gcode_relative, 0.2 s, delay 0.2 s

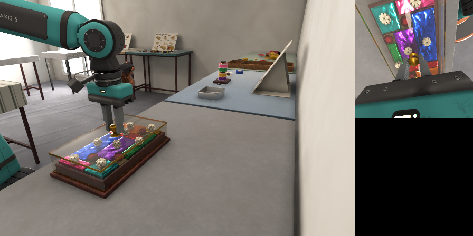R 385 155 892, 0 0 -100, -100 -7 0, 25. Camera 807 -220 1137, -47 79 -38, 86 51 -1

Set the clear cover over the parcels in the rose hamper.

G91 G1 X0.0 Y0.0 Z0.0 A0.0 B0.0 C0.0 S53.0
